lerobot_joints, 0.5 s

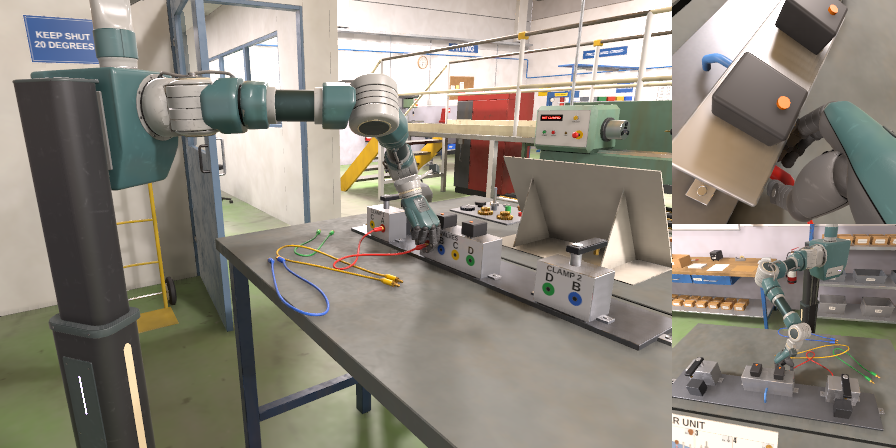R joints 93 73 -122 78 -103 74 -36, 461 -557 56, 27 13 -95, -62 -74 -27, 17, tips 13 31 124, 23 62 125, 7 63 125, -10 43 56, -22 42 51. Torso joints 805. Base. Camera -663 -704 415, 91 32 -26, 33 -95 -2
{"j1.pos": 93.0, "j2.pos": 73.1, "j3.pos": -121.8, "j4.pos": 78.2, "j5.pos": -103.2, "j6.pos": 73.5, "j7.pos": -36.0, "grip.pos": 17, "thumb_x.pos": 12.9, "thumb_y.pos": 30.7, "thumb_z.pos": 123.6, "index_x.pos": 22.8, "index_y.pos": 61.6, "index_z.pos": 124.8, "middle_x.pos": 7.4, "middle_y.pos": 63.2, "middle_z.pos": 125.3, "ring_x.pos": -10.1, "ring_y.pos": 43.0, "ring_z.pos": 55.9, "little_x.pos": -22.0, "little_y.pos": 41.7, "little_z.pos": 50.8, "t1.pos": 804.5, "forward.pos": 0.0, "left.pos": 0.0, "turn_left.pos": 0.0}

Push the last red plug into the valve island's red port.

{"j1.pos": 92.3, "j2.pos": 75.7, "j3.pos": -121.5, "j4.pos": 85.1, "j5.pos": -107.9, "j6.pos": 72.5, "j7.pos": -19.6, "grip.pos": 23, "thumb_x.pos": 14.5, "thumb_y.pos": 28.1, "thumb_z.pos": 124.6, "index_x.pos": 23.9, "index_y.pos": 65.2, "index_z.pos": 125.8, "middle_x.pos": 6.4, "middle_y.pos": 65.7, "middle_z.pos": 125.3, "ring_x.pos": -10.0, "ring_y.pos": 41.1, "ring_z.pos": 64.2, "little_x.pos": -21.7, "little_y.pos": 39.7, "little_z.pos": 58.0, "t1.pos": 804.5, "forward.pos": -0.1, "left.pos": 0.0, "turn_left.pos": 0.0}
